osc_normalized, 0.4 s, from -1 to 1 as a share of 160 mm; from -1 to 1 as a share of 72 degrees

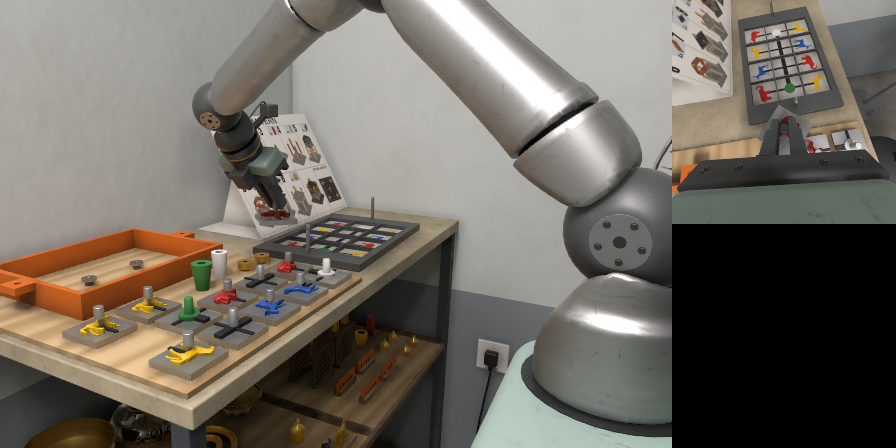R 618 -260 129, -6 -63 -78, -100 9 0, 12. Base. Camera 52 559 328, 46 -86 -24, -88 -47 1

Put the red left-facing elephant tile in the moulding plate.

[0.098, -0.675, 0.000, 0.001, 0.000, 0.195, 1.00, 0.000, 0.000, 0.000]
